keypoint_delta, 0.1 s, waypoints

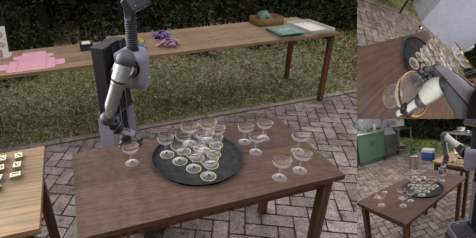R -266 948 1471, 0 100 0, 96 0 29, 81, tips 13 -14 102, 18 82 105, 3 83 105, -11 81 102. Base. Camera 1055, -1 48 88, 100 3 0

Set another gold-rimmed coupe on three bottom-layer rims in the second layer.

R499499500500500500501501500t500503501i500504500m501502500r500497500 B500500500
